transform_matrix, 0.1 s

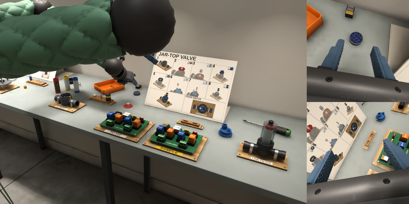R 784 -303 316, 63 -44 -64, -57 -82 0, 90. L 883 -25 100, 70 28 -66, 37 -93 0, 50. Base. Camera 137 -977 577, 62 64 -44, 72 -69 1
right matrix: 0.526 -0.574 0.628 0.784 -0.373 -0.819 -0.436 -0.303 0.764 -0.004 -0.645 0.316; gripper: 0.090
left matrix: 0.614 0.370 0.697 0.883 0.245 -0.929 0.277 -0.025 0.750 0.001 -0.661 0.100; gripper: 0.050
base: 0.000 0.000 0.000

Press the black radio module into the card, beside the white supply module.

right matrix: 0.526 -0.574 0.628 0.784 -0.373 -0.819 -0.436 -0.303 0.764 -0.005 -0.645 0.316
left matrix: 0.605 0.369 0.705 0.930 0.244 -0.929 0.277 0.007 0.757 0.004 -0.653 0.097
